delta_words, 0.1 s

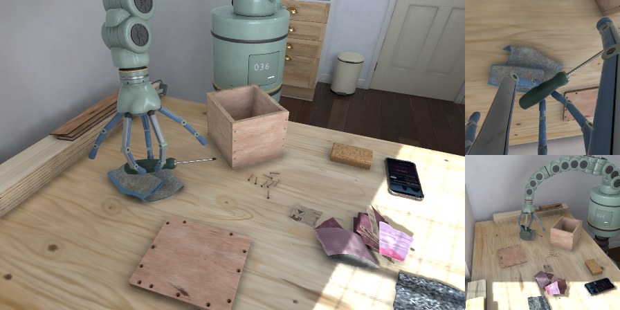R -192 432 528, 5 98 -20, 22 -21 -95, 35, tips 0 -19 193, 135 -44 167, 15 20 190, -16 22 190, -135 -44 167. Camera 1261, 1 60 80, 100 -1 0

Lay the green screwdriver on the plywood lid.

R right 33 down 1 near 49 tipnear 5 cw 9 close 15t500505498i500500500m498497499r502497499l501500501
